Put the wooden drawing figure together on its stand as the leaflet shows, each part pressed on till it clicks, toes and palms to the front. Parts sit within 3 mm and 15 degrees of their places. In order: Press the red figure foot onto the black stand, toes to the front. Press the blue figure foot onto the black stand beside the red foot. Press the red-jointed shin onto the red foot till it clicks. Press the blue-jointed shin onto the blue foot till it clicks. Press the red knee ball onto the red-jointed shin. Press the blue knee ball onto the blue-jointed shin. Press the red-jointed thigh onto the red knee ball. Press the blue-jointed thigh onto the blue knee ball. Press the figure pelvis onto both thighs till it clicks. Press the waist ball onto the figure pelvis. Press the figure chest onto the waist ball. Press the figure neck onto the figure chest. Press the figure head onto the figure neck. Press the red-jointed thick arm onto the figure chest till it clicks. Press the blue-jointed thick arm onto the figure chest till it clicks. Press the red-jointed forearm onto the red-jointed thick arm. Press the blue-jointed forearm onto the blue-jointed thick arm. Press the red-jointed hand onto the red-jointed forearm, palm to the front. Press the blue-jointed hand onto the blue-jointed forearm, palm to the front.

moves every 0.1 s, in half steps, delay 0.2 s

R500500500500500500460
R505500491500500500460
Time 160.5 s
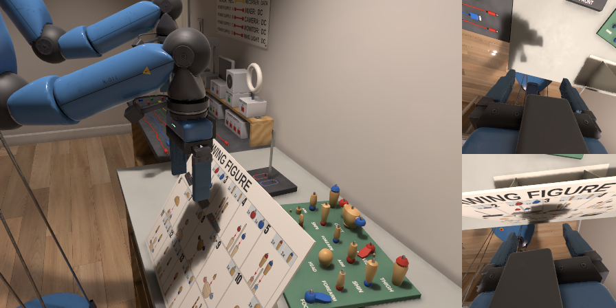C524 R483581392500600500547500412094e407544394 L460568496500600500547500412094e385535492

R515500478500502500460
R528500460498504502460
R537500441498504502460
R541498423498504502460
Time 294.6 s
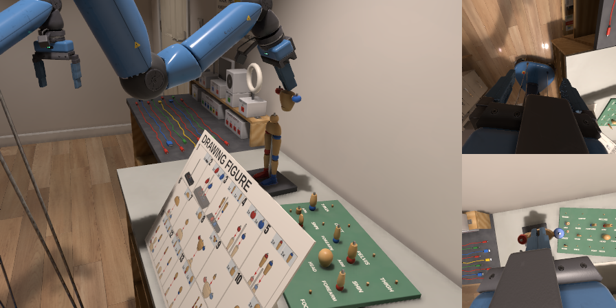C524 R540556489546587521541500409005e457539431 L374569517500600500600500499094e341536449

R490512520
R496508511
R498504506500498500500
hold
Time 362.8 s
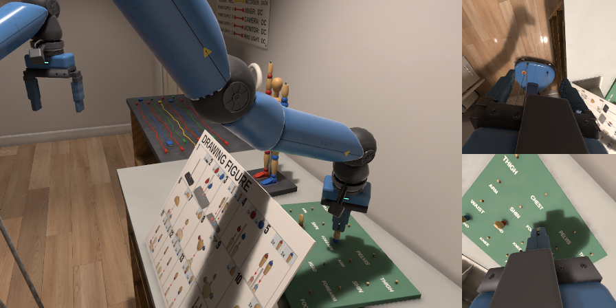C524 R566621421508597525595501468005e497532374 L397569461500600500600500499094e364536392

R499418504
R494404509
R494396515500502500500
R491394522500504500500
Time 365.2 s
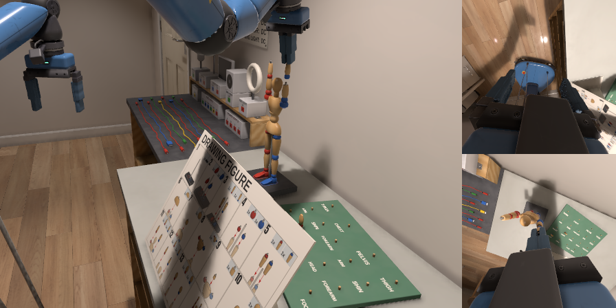C524 R539540486514597521582500443005e491513411 L397569461500600500600500499094e364536392

hold
R500500500500502500500
hold
hold
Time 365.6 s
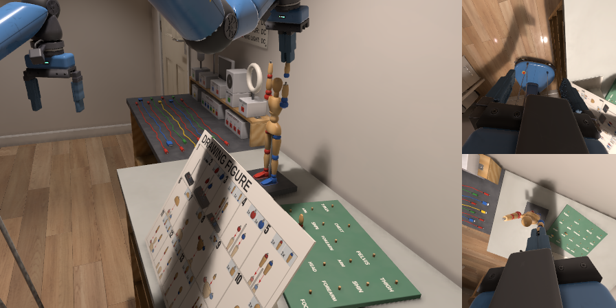C524 R539540486515597521582500442005e491513412 L397569461500600500600500499094e364536392

hold
R499502497
R500506496
R500508496
R499508497
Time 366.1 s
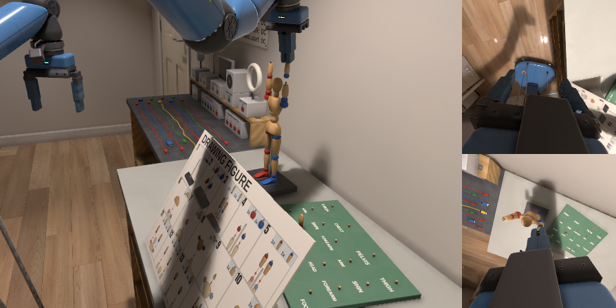C524 R539540486515597521582500442005e490514411 L397569461500600500600500499094e364536392

R501508498
R500510500
R500510500
R500508500
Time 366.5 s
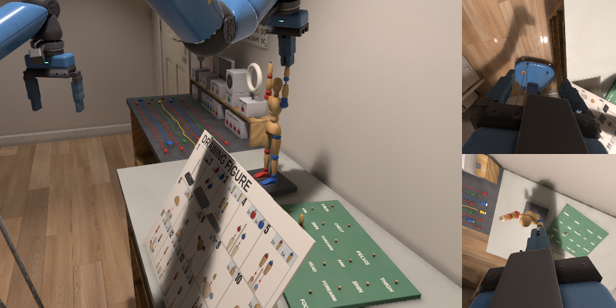C524 R539543486515597521582500442005e490514411 L397569461500600500600500499094e364536392

R500508500
R500508500
R499508497
R499510497
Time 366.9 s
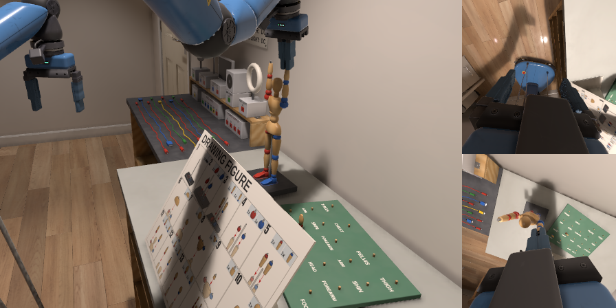C524 R539544486515597521582500442005e490515410 L397569461500600500600500499094e364536392

R500514500
R500516500
R500518500
R499518502
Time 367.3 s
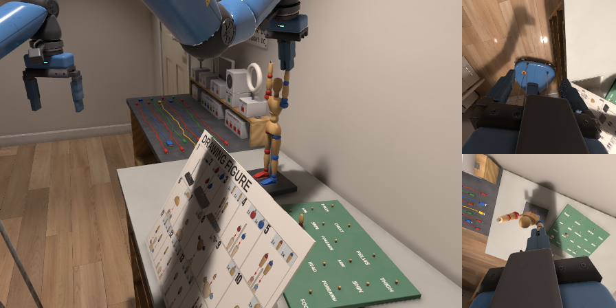C524 R539545486515596522582500442005e490515410 L397569460500600500600500499094e364536392

R501502503500500500500
hold
hold
hold
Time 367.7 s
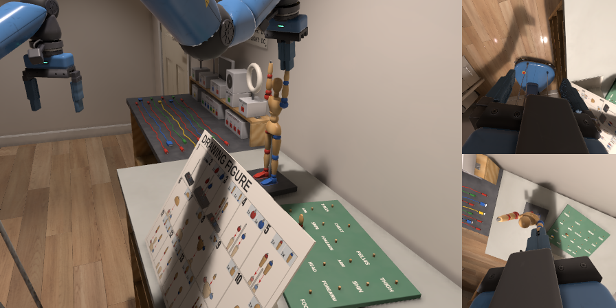C524 R539545486516596522582500442005e490515410 L397569460500600500600500499094e364536392

hold
hold
R498500499497500501500
R498498499497498501510
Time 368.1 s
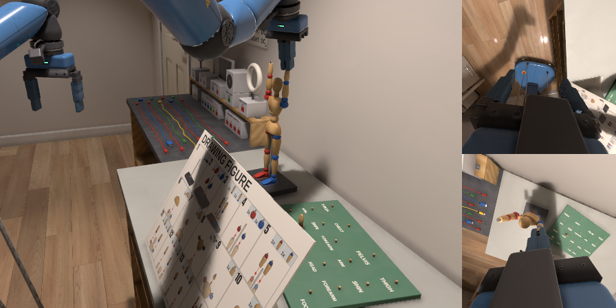C524 R539545486516596522582500442005e490515410 L397569460500600500600500499094e364536392

hold
hold
hold
hold
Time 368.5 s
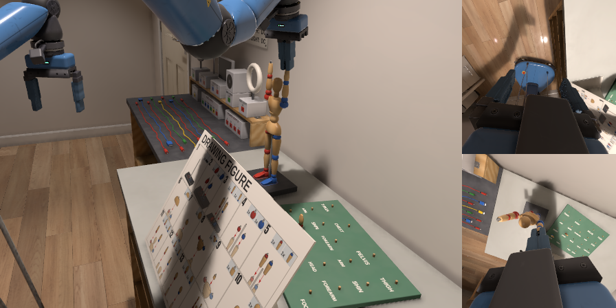C524 R539545486515597521582500443005e490515410 L397569461500600500600500499094e364536392

hold
R500496500
R499484497500502500500
R497474492500502500519
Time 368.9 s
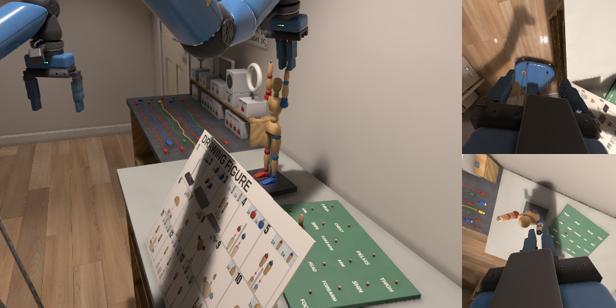C524 R539544486515597521582500443015e490515410 L397569461500600500600500499094e364536392

R491494468499508502500
R484524442499514502500
R480548425499516502500
R478562420497518501500
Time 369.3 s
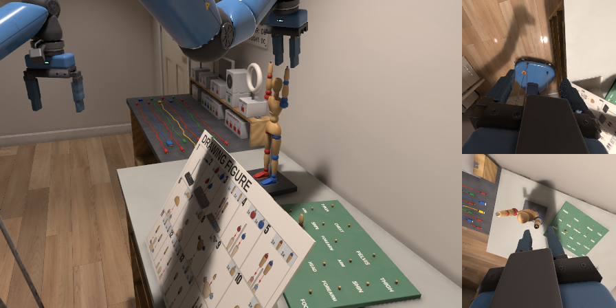C524 R537544479515597520578500438034e488520406 L397569461500600500600500499094e364536392

R480570421497520501500
R487576424497522501500
R497582432497524503500
R507588440499524504500
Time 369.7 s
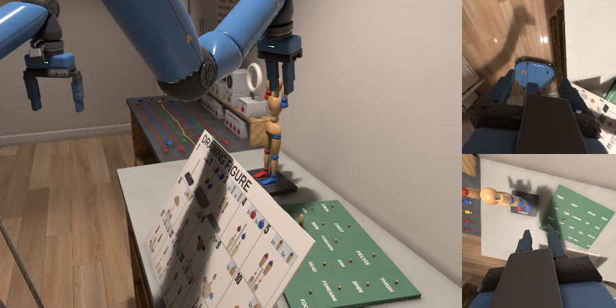C524 R533559462517597516568500427034e481533392 L397569460500600500600500499094e364536392

R515594450499524504500
R523596458497526503500
R527596464497526501500
R527596464499524502500
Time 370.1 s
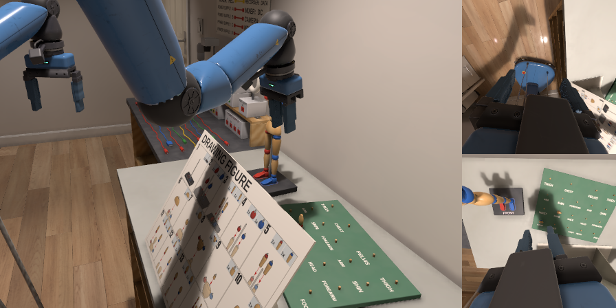C524 R536579450517598511552500415034e477538383 L397569460500600500600500499094e364536392

R527596464499524502500
R529594464499526502500
R527590465499524502500
R523582468499522502500
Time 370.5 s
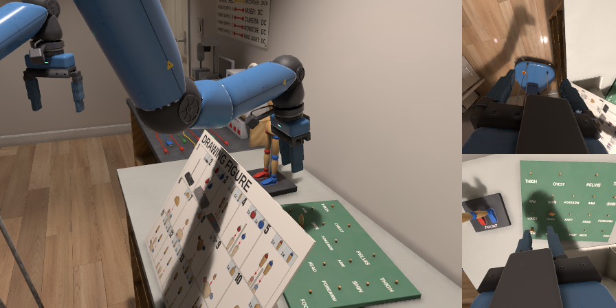C524 R542601442517598506535500406034e478538380 L397569461500600500600500499094e364536392

R518566475499518502500
R514548482499514502500
R510532487500510500500
R506518491
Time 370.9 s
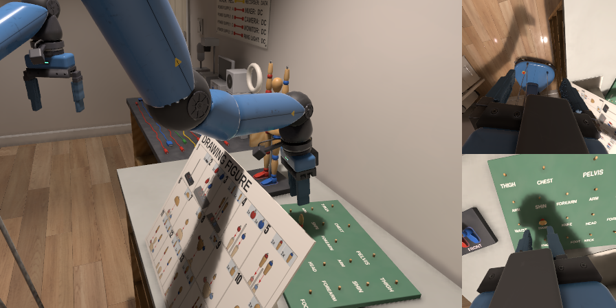C524 R547617437516599503521500402034e482537381 L397569461500600500600500499094e364536392

R502510494500502500500
R503506499
R502504501
R500500500
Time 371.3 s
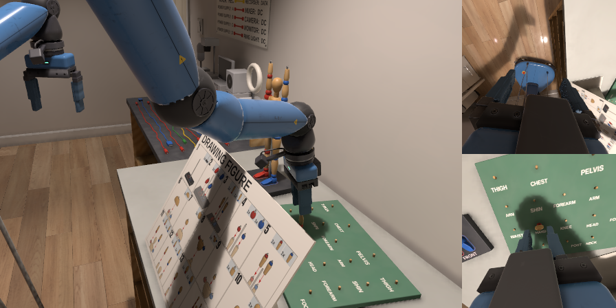C524 R548620435516599503519500402034e484536381 L397569461500600500600500499094e364536392

hold
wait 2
R500510500501502498500
R501522498
R503532499
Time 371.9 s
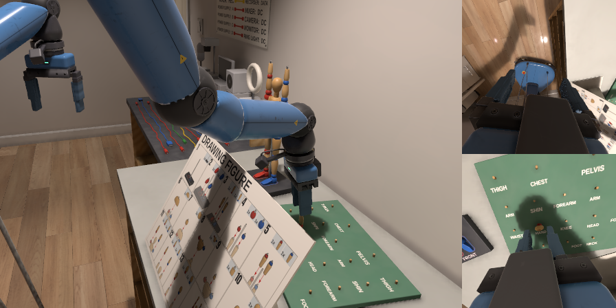C524 R548620435516599503518500402034e484536382 L397569461500600500600500499094e364536392

R502534501
R500528500
R500518500
R500512500
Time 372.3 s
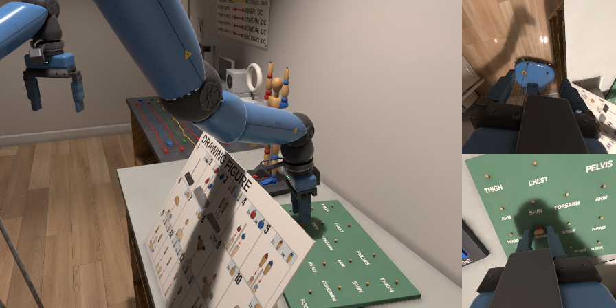C524 R548627435517599503518500402034e487534384 L397569461500600500600500499094e364536392

R498506499
R500502500
hold
hold
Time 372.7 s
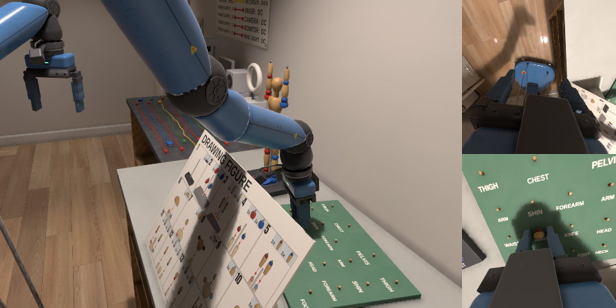C524 R548630435517599503518500402034e488533385 L397569461500600500600500499094e364536392

R498500499500500500467
hold
R500500500
hold
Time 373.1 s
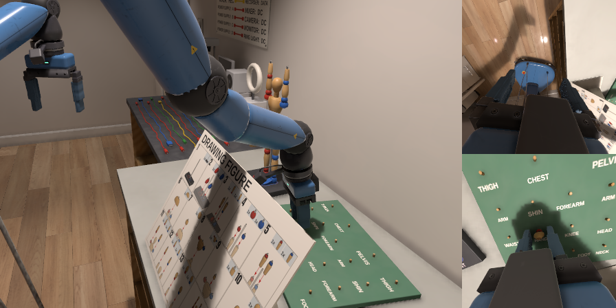C524 R548630435517599503518500402026e488533385 L397569461500600500600500499094e364536392

hold
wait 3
R498484499
R497464501
R494442509
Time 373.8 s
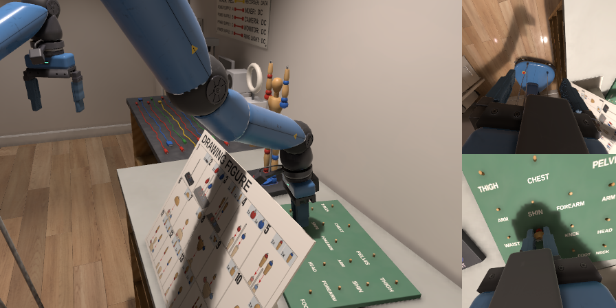C524 R548630435517599503518500402020e487533385 L397569461500600500600500499094e364536392

R489424517500498500500
R479414531500496500500
R472412545500494500500
R467412549500492500500
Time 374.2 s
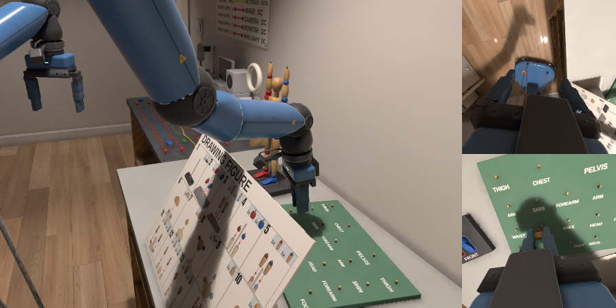C524 R546616438517598504519500402020e481537381 L397569460500600500600500499094e364536392

R467412549499492502500
R467412549499494502500
R469412550500494500500
R467412549500492500500
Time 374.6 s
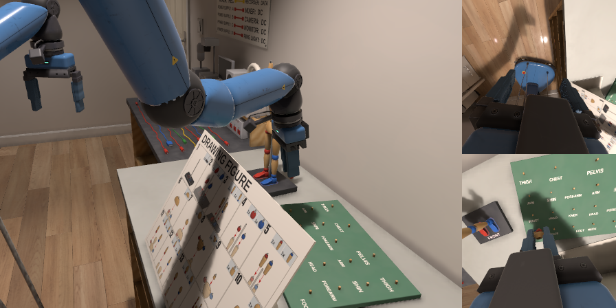C524 R539596449517598504524500403020e479536385 L397569461500600500600500499094e364536392

R467412549500492500500
R469412550500494500500
R472412554499494502500
R477416558499494502500
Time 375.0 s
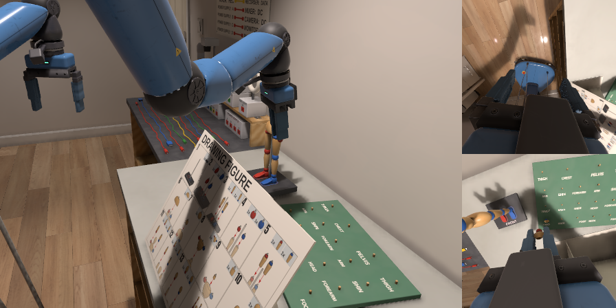C524 R532576460517598506530500404020e479533392 L397569461500600500600500499094e364536392

R484418562500494500500
R491422567500494500500
R495424573502494501500
R502428576502494501500
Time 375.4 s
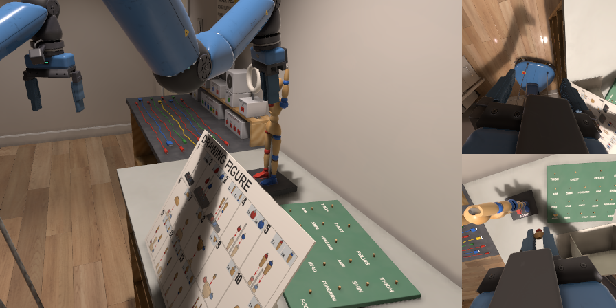C524 R527558473516598506534500406020e482524405 L397569461500600500600500499094e364536392

R508432578500494500500
R511436580500494500500
R510442577
R508458566503496499500
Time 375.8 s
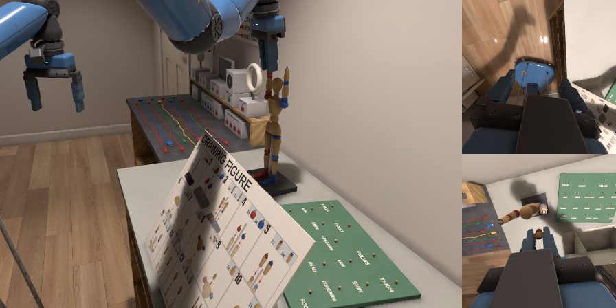C524 R528542490516599506538500408020e486506420 L397569461500600500600500499094e364536392

R506476550
R505494530500498500500
R502506516500498500500
R502510507
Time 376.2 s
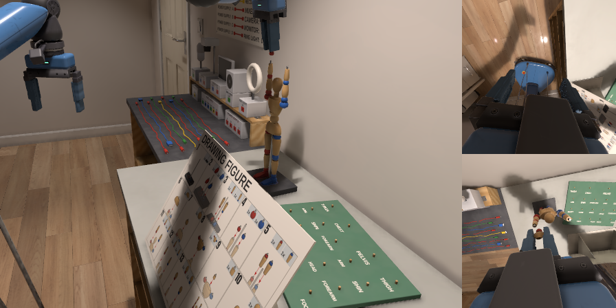C524 R530535504516599507540500408020e488490428 L397569461500600500600500499094e364536392

R501508503
hold
hold
hold
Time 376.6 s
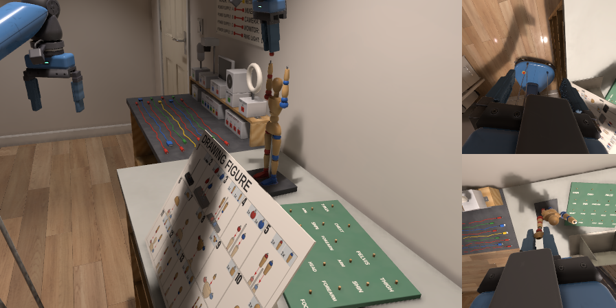C524 R530537505516599507541500409020e488489429 L397569461500600500600500499094e364536392

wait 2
R499502497
R499506497
R499510497500498500500
R499510497
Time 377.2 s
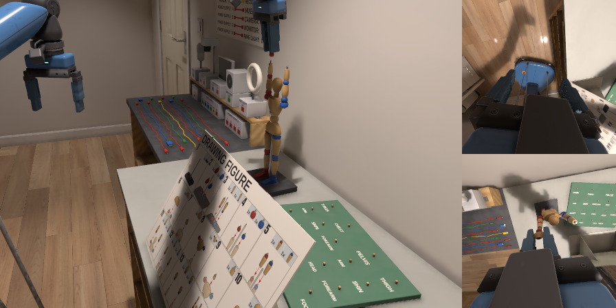C524 R530537505516599507541500409020e488490429 L397569461500600500600500499094e364536392

R498508499
R500508500
R500508500
R500508500
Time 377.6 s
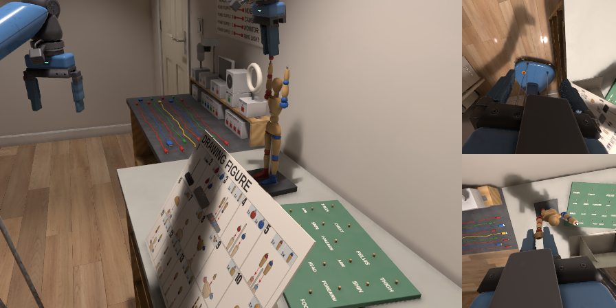C524 R530539505516599507542500409020e488491428 L397569461500600500600500499094e364536392

R498510499
R499508497
R501508498
R501512498
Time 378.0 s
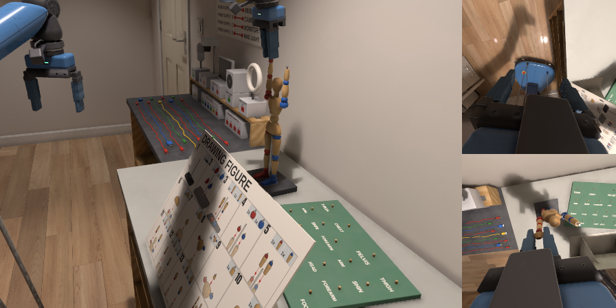C524 R530541505516598508542500409020e487491428 L397569461500600500600500499094e364536392

R501514498
R501518498
R501518498
R501520498
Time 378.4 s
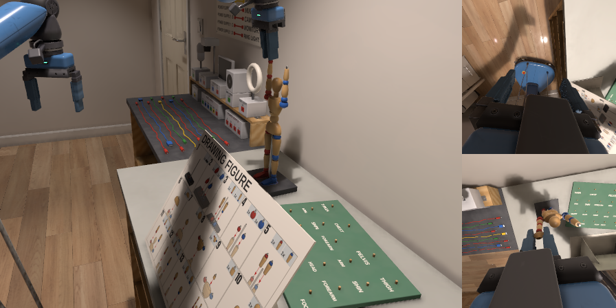C524 R530541505516598508542501409020e487491428 L397569460500600500600500499094e364536392

hold
R502502501500500500500
R503502499499500502500
R502504501499500502500
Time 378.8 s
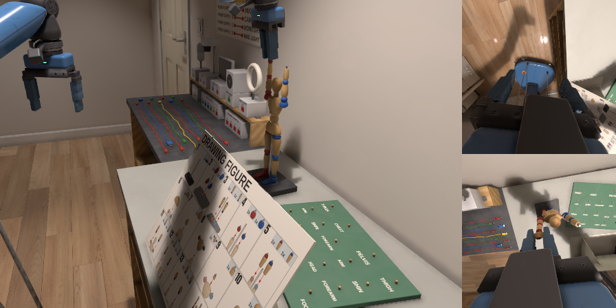C524 R529541505516598508542501409020e487492428 L397569460500600500600500499094e364536392

hold
hold
hold
hold
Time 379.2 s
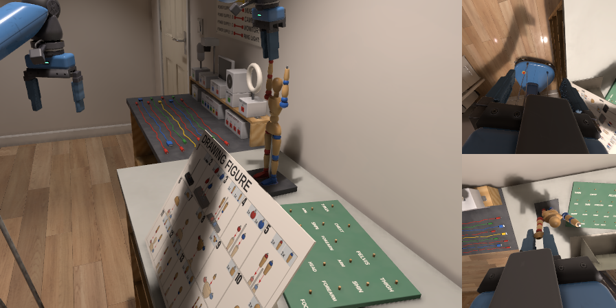C524 R530541505516598508542501409020e488491428 L397569461500600500600500499094e364536392

R501500496
R501498496497500501511
hold
hold
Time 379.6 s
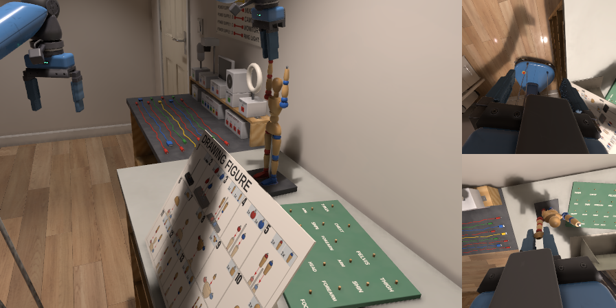C524 R530541505516598508542501409020e488491428 L397569461500600500600500499094e364536392

hold
R498496499
R498482499
R500468496500502500503
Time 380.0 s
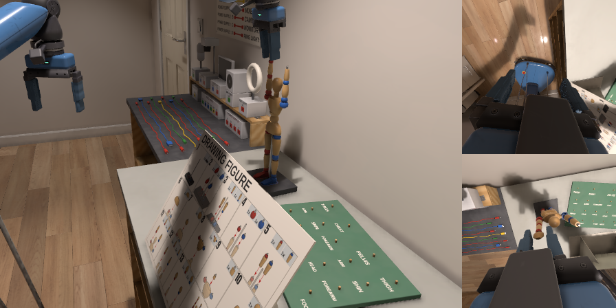C524 R530541505515599507542500409031e488491428 L397569461500600500600500499094e364536392

R501466470500504500500
R500472440499506502500
R500490418499510504500
R500512412499512504500
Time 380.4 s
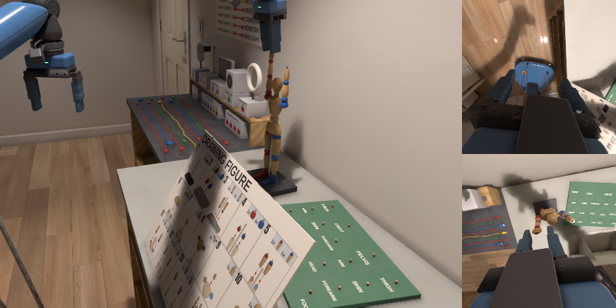C524 R530535500515599507540500408034e488498425 L397569461500600500600500499094e364536392

R499550426499508504500
R501584444497506503500
R499600454497506503500
R497600458499506502500
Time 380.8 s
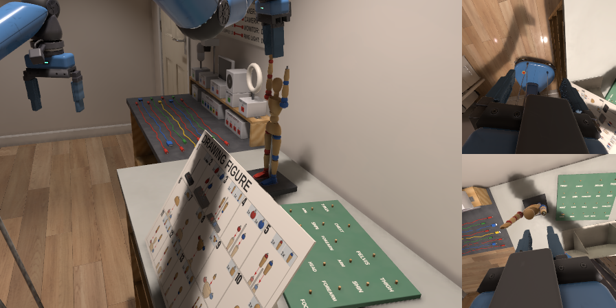C524 R530542484513599505534500406034e486513414 L397569460500600500600500499094e364536392

R500598457499506502500
R501598455499506502500
R499596454499504502500
R499596454499504502500
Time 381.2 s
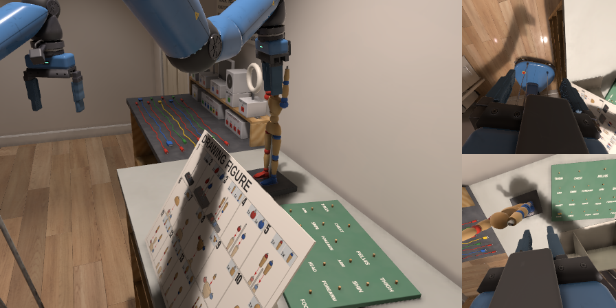C524 R530564474512599503529500404034e483524404 L397569461500600500600500499094e364536392

R501598455499506502500
R498598456499506502500
R498598456499504502500
R501596455500504500500
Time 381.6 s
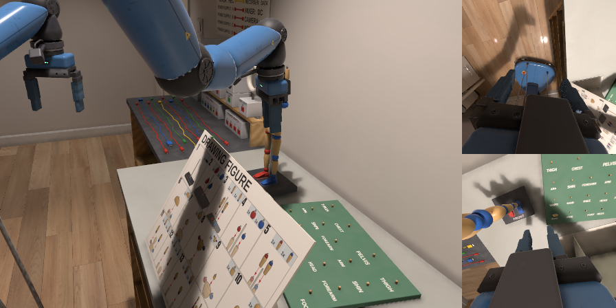C524 R529586464510599502526499403034e480531395 L397569460500600500600500499094e364536392

R500594457502506501500
R499588459501506503500
R499572465499504502500
R499554476500502500500
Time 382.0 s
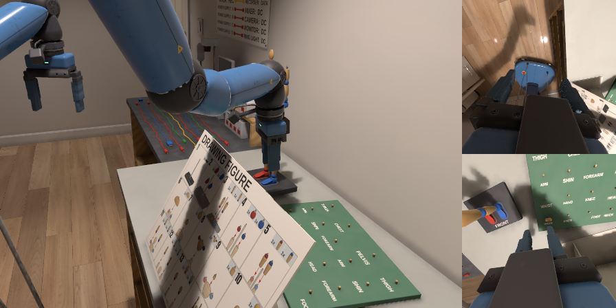C524 R529607455509600502522500402034e479535389 L397569461500600500600500499094e364536392

R500536485500502500500
R500522489
R500512494
R498508495
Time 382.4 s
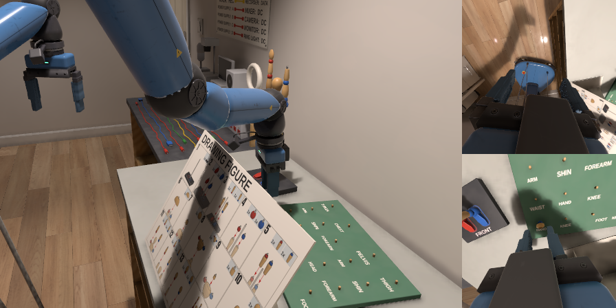C524 R529618450508600501520500402034e479535388 L397569461500600500600500499094e364536392

R499504497
hold
hold
hold
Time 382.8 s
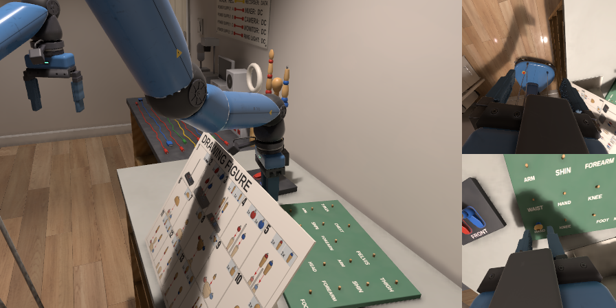C524 R529620449508600501520500402034e479535388 L397569461500600500600500499094e364536392

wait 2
R501510503
R501522503502502501500
R499530502
R499534502
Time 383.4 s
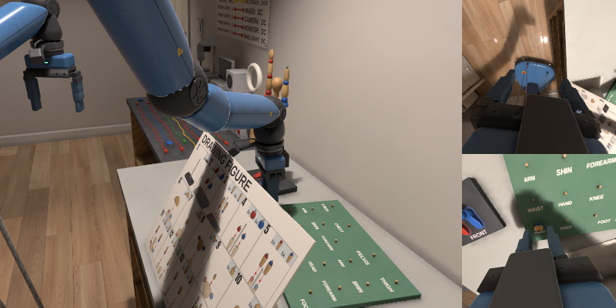C524 R529623449508600502519500402034e480534389 L397569461500600500600500499094e364536392

R500528500
R500518500
R500512500
R500506500
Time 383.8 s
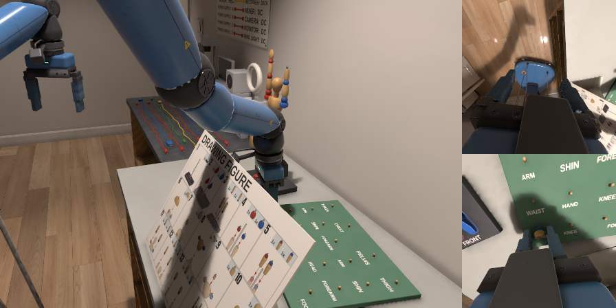C524 R529629450508600502519500402034e483532392 L397569461500600500600500499094e364536392

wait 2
R500500500500500500467
hold
R500500500
hold
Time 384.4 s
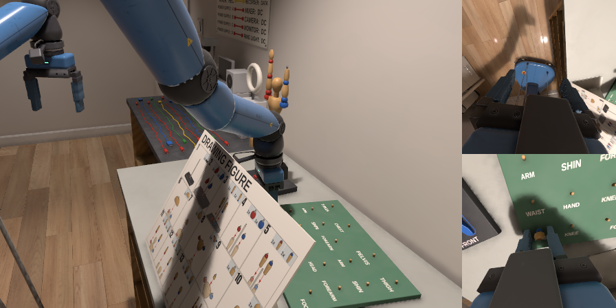C524 R529630450508600502519501402034e484531393 L397569461500600500600500499094e364536392

hold
hold
hold
hold
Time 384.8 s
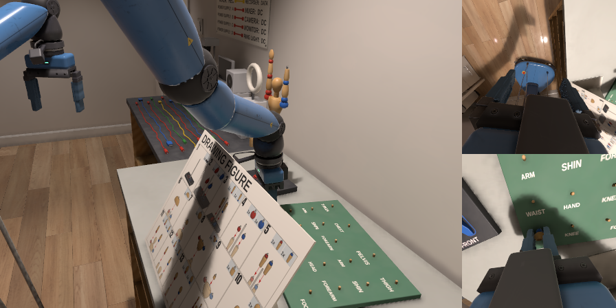C524 R529630450508600502519501402020e484531393 L397569461500600500600500499094e364536392

R498484499
R500466500
R502444501
R501424503
R502408505
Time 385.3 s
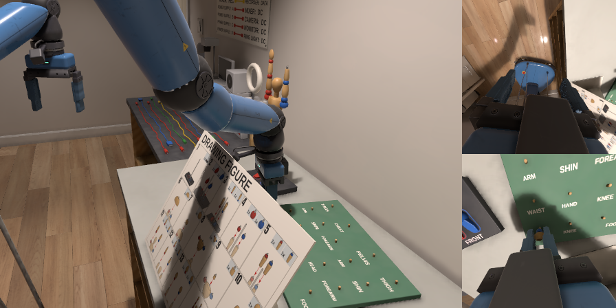C524 R530623450508600502519501402020e480534389 L397569461500600500600500499094e364536392

R503400510498498499500
R506398513
R508400518500498500500
R511402526500496500500
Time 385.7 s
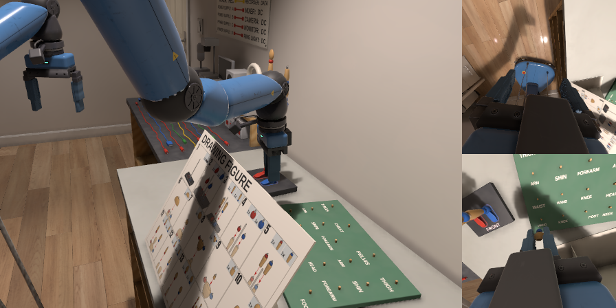C524 R530602452509600502520500402020e478536386 L397569460500600500600500499094e364536392

R513404533499494502500
R514406540499494502500
R517408543500496500500
R517408543500494500500
